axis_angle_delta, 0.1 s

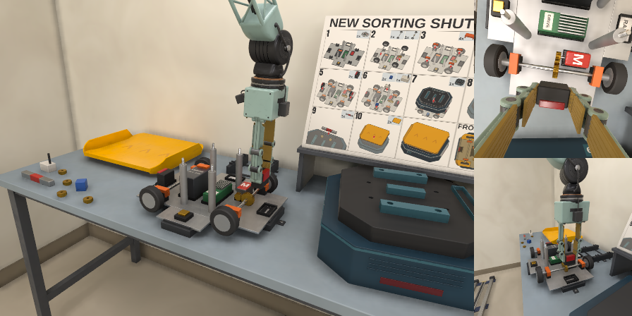R 862 -165 153, -1 2 -100, 100 1 -1, 55. Base. Camera 52 -495 510, 84 42 -34, 46 -89 3

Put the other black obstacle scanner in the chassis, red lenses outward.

position: 0.1 -2.3 -3.6; rotation: -0.84 -0.33 -0.43 1.6; gripper: 4.3
